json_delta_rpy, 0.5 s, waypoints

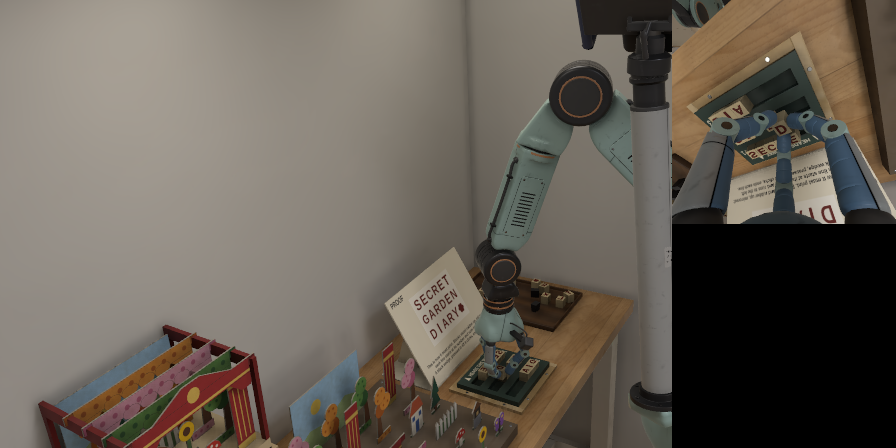R 247 282 50, 4 -2 -100, 49 87 0, 17, tips 0 -18 146, 10 6 145, -17 10 146. Base. Camera -821 1017 943, 86 -33 -39, -40 -91 -10

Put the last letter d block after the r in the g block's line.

{"arm": {"position": {"x": 0.1, "y": -0.3, "z": -13.9}, "rotation": {"roll": -0.3, "pitch": 0.0, "yaw": -0.1}, "grip": 0.01, "thumb": {"thumb_x": 0.0, "thumb_y": 3.3, "thumb_z": -0.9}, "index": {"index_x": -3.4, "index_y": -1.3, "index_z": -1.7}, "middle": {"middle_x": 4.5, "middle_y": -3.1, "middle_z": -1.8}}}
